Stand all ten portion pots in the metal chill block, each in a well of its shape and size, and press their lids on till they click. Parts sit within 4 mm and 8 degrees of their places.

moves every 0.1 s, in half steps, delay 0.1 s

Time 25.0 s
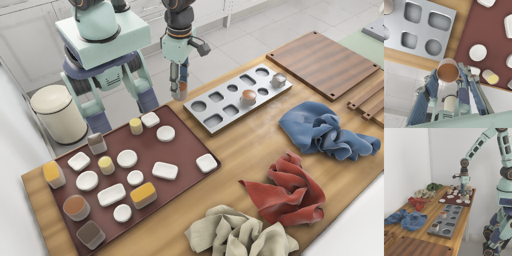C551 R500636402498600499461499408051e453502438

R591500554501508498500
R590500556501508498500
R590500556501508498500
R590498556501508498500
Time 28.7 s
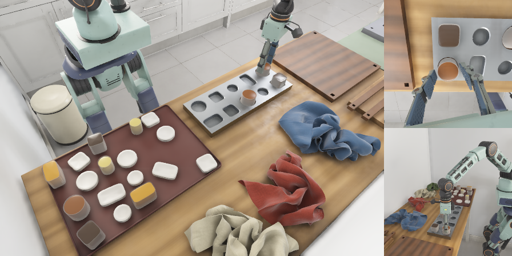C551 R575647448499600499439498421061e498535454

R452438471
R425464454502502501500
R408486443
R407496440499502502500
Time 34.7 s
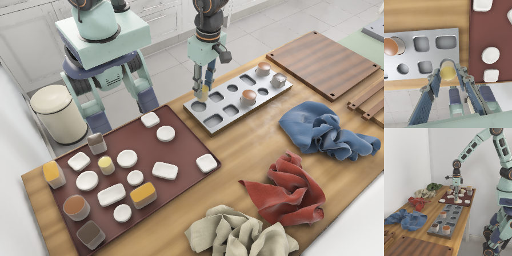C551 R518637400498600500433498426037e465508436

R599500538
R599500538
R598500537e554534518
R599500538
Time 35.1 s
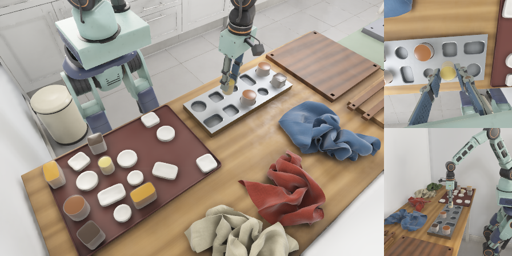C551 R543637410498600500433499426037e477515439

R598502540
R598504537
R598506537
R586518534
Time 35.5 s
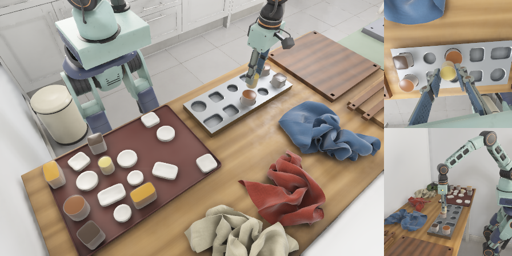C551 R562638417498600500433498426037e490526442

R564538525
R536544513
R514532503
R503516499
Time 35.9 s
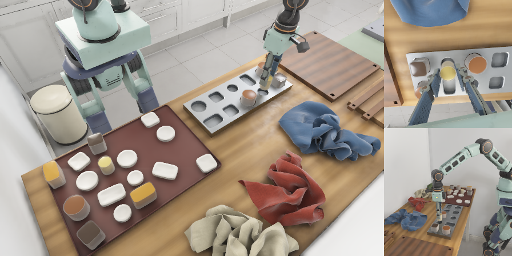C551 R571645421499600499433499426037e497535443

R499506497
hold
hold
hold
R498506499
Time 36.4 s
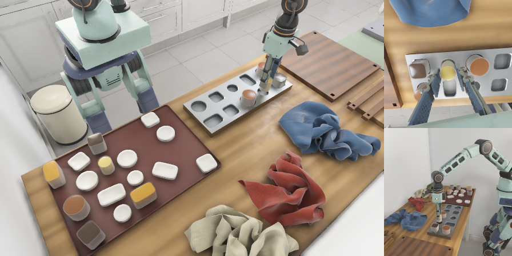C551 R571646420499600499433499426037e497535443

R498514499
R500522500
R500524500
R500522500
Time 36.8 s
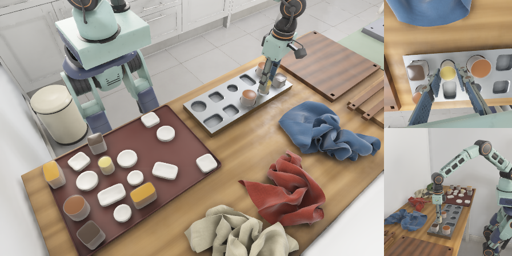C551 R571650420499600499433499426037e498537442

R498518499
R500510500
hold
hold
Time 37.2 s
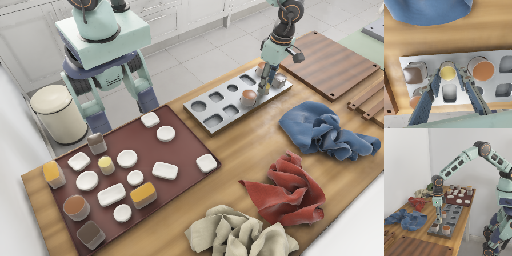C551 R571653420499600499433499426037e499538442

hold
R499502502500500500512
hold
R500500500
hold
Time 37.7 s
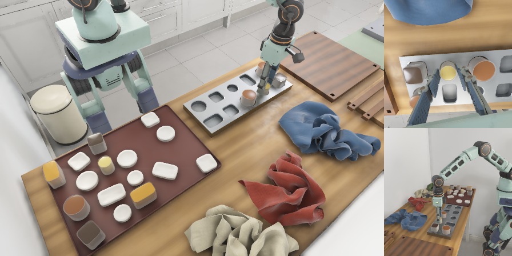C551 R571653420499600499433499426049e499538442

R500496500
R500476500
R498452499
R490430493
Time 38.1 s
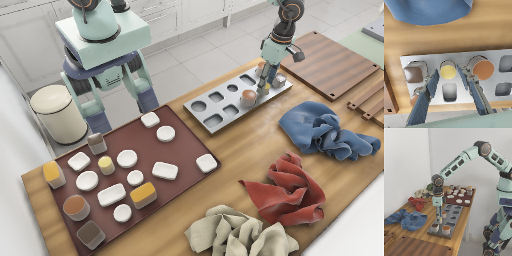C551 R571649420499600499433499426049e497536442

R474426485
R445446466
R422476450
R412492443
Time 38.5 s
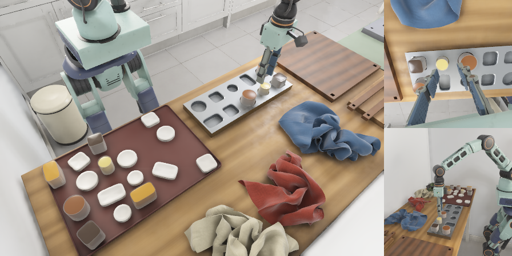C551 R562637415500600499433499426049e488524440

R410496444
R411498445
R410500444
R410500444
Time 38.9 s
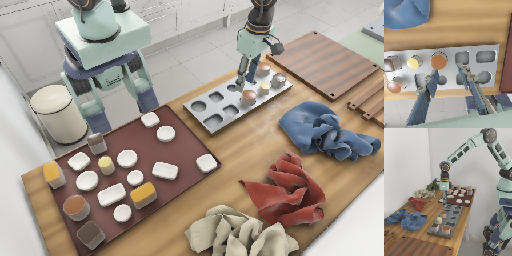C551 R543636403500600499433500426049e477516435

R410500444
R410498444
R411500445
R411500445
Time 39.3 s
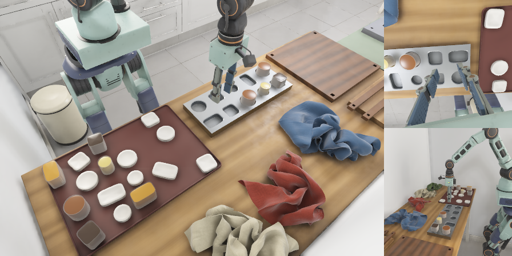C551 R523636390500600500433500426049e467510431

R410500444
R408500443e469488487
R410500444
R411500445
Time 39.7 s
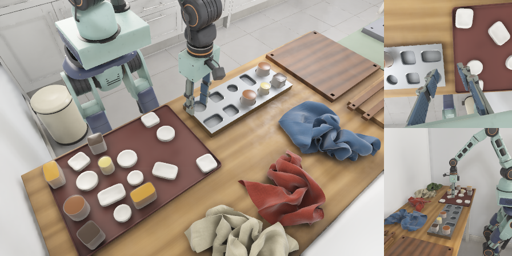C551 R503636378500600500433500426049e459508427

R411500445
R410500442
R410500444
R410500444
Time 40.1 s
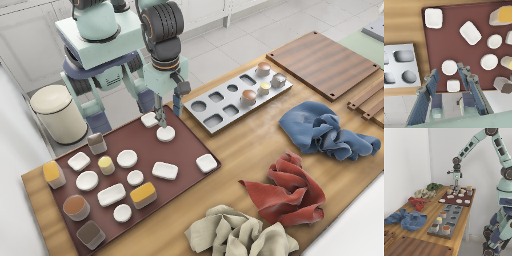C551 R483636366500600500433500426049e452507422

R410500444
R411502445
R410506444
R410510444
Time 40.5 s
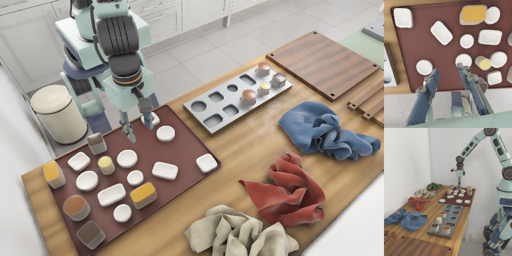C551 R461637352500600500433500426049e446508415

R413516446
R425530454
R444542465
R470536480
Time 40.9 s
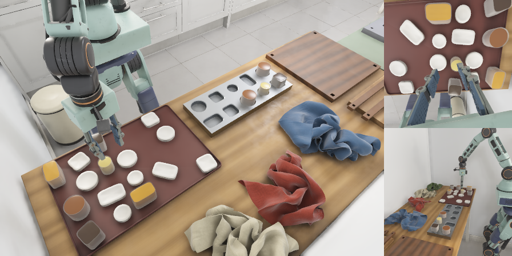C551 R444643342500600501433500426049e441512405

R491524496
R502510501
R502504501
hold
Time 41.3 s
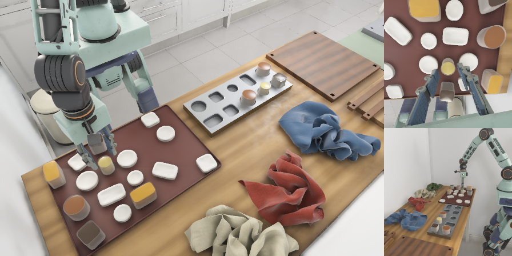C551 R443646341499600500433500426049e441514403

hold
hold
hold
R499506502
R499514502
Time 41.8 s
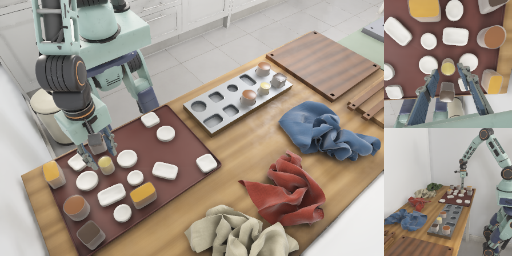C551 R443647341499600500433500426049e442514403

R500524500
R498530499
R498528499
R500522500
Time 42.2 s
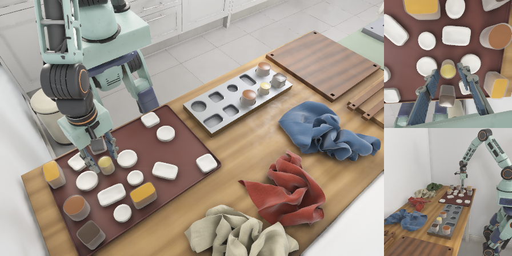C551 R443653342499600500433500426049e442517399

R500510500
hold
hold
hold
R500500500500500500460
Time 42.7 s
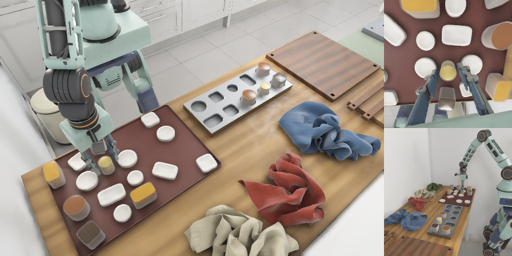C551 R443654342499600500433500426049e442517399

R500500500500500500460
R500500500500500500460
R500500500500500500461
hold
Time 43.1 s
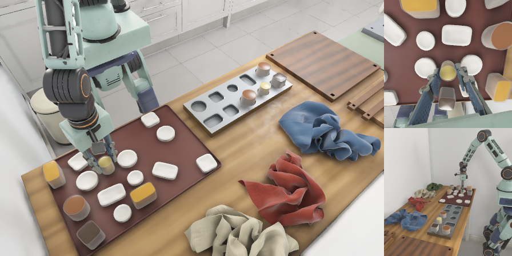C551 R443654342499600500433500426037e442517399

hold
R502486501
R504462502
R521448517
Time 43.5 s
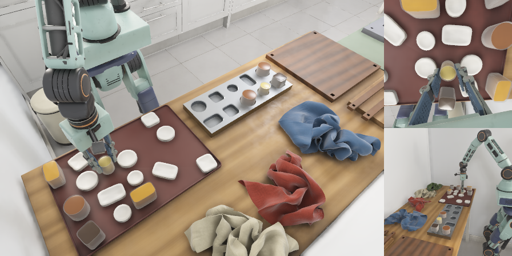C551 R443652342499600500433500426037e442515401

R550450543
R573462561
R582476568
R584488569
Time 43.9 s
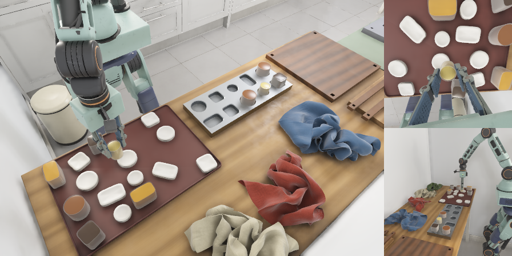C551 R455642351499600499433499426037e445509413

R585494571
R585498571e530492542
R585498571
R587498572
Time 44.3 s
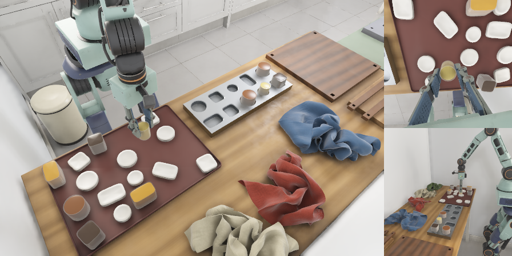C551 R476641369499600500433499426037e451506423

R585500571
R584500569
R586500570
R585500571
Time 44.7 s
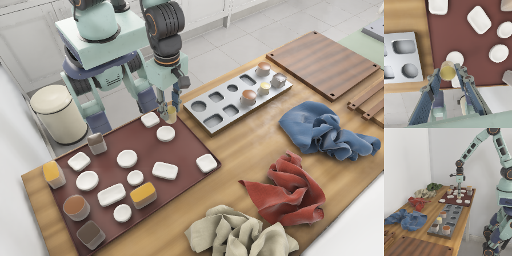C551 R495641384499600500433499426037e457506430

R583500571
R585500571
R583500571
R583500571
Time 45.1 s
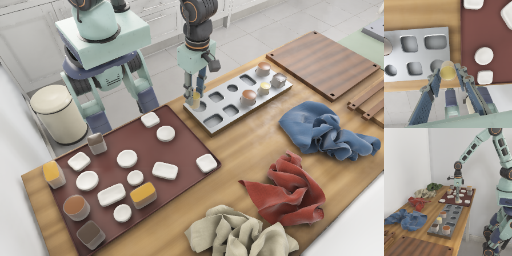C551 R513641400499600499433499426037e464508436

R585502571
R585502571
R584504569
R581508567
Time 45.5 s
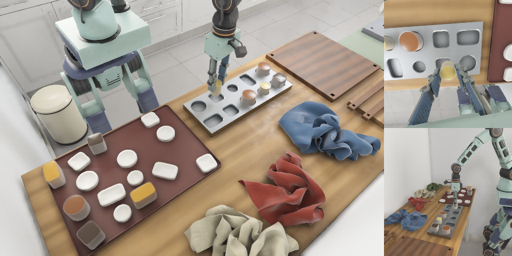C551 R529641414498600499433498426037e473512442

R574514562
R552520544
R521520520
R504514502
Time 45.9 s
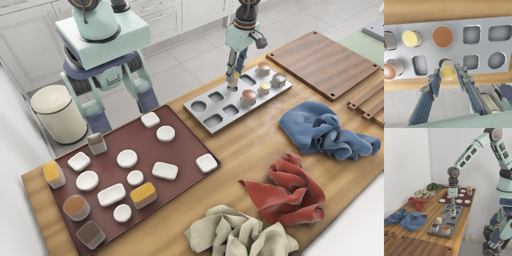C551 R543645425498600499433498426037e481517446

R499506497
R498502499
hold
hold
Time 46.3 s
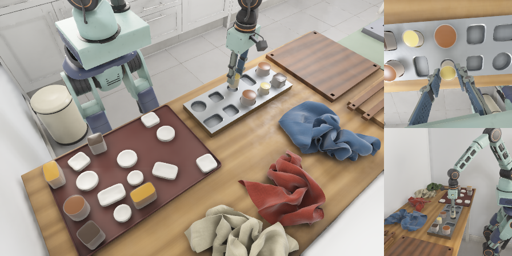C551 R543646425499600500433499426037e481517445

R500508500
R500516500
R500522500
R500522500
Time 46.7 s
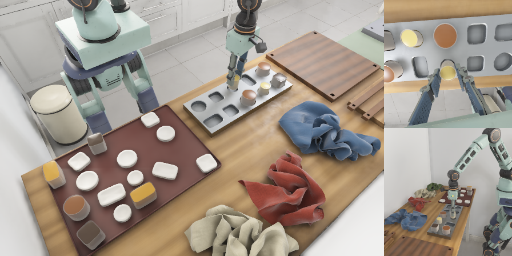C551 R543649425499600500433499426037e483519445

R500522500
R500518500
R500510500
hold
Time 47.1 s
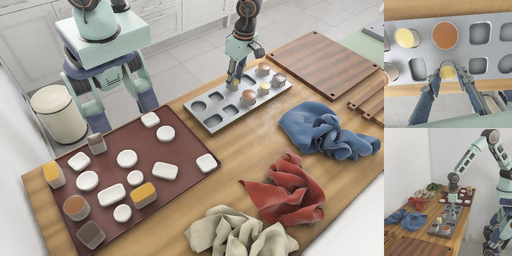C551 R543653425499600500433499426037e485521444

hold
R500500500500500500519
hold
hold
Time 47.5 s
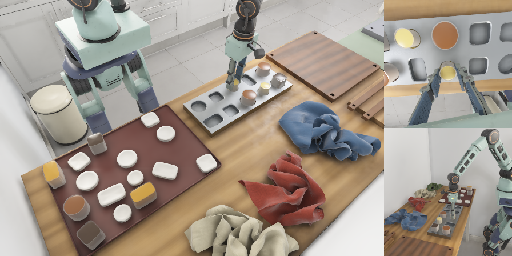C551 R543653425499600499433499426048e485521444

hold
hold
hold
R500488500
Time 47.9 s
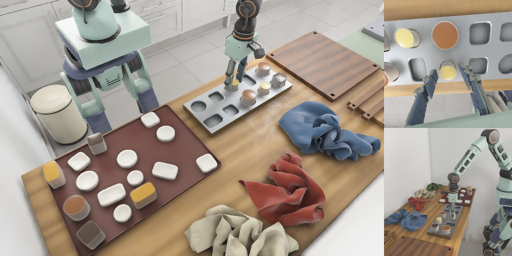C551 R543653425499600500433499426056e485521444

R500464500
R493442496500502500500
R479430489500504500500
R455442473502506501500
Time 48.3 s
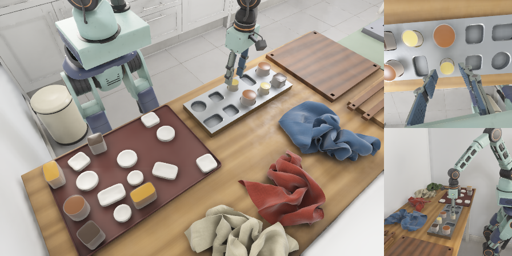C551 R540640423500600499432499427056e478515445

R430466456502508501500
R412488447499508502500
R410496448499508502500e454474493
R410498448500508500500
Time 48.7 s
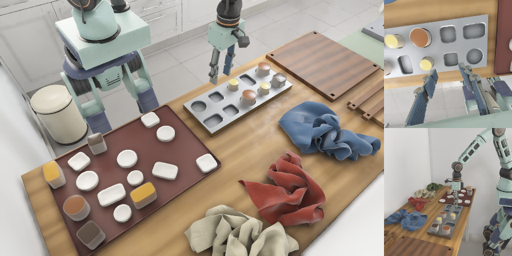C551 R523637413499600500428499431056e466507443

R409500446500510500500
R407500445501510503500
R410500448501508503500
R409500446499510502500
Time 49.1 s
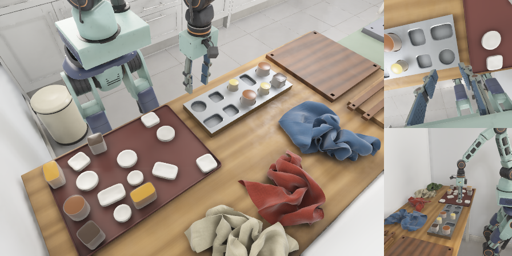C551 R501637400500600501423500437056e456503439

R409500446499510502500
R407500445499508502500
R409500446499508502500
R408500447499510502500
